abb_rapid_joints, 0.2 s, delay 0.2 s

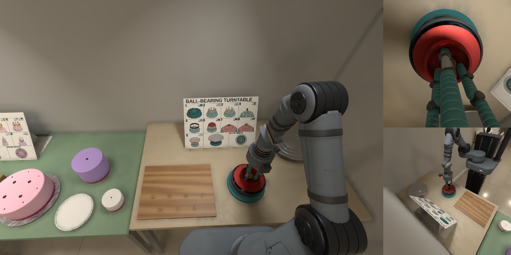R joints 67 -71 41 125 -4 16 -156, 424 -123 103, 0 0 -100, 42 91 0, 38. Torso joints 864. Base. Camera 19 166 878, 68 -2 -73, -3 -100 0
MoveAbsJ [67.3,-71.2,40.8,125.1,-3.6,16.4,-155.9], vmax, fine, tool0;
g_MoveTo 38.4;
Set_torso [864.5];
Set_base [0.0,0.0,0.0];

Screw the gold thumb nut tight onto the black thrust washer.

MoveAbsJ [69.1,-73.2,41.7,123.6,-3.5,16.9,-113.8], vmax, fine, tool0;
g_MoveTo 24.4;
Set_torso [866.8];
Set_base [0.0,0.2,0.0];
